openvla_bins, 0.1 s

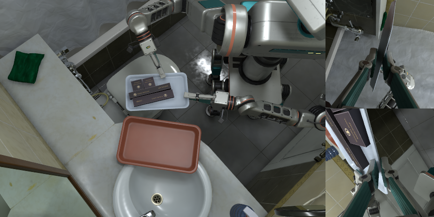R -2 -161 1271, 42 83 38, -4 -40 92, 6. L 114 -56 1240, -97 -16 16, -11 -31 -94, 13. Camera 1230, 0 -30 -95

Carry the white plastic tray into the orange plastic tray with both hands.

128 126 122 128 128 128 0 128 126 122 128 128 128 19
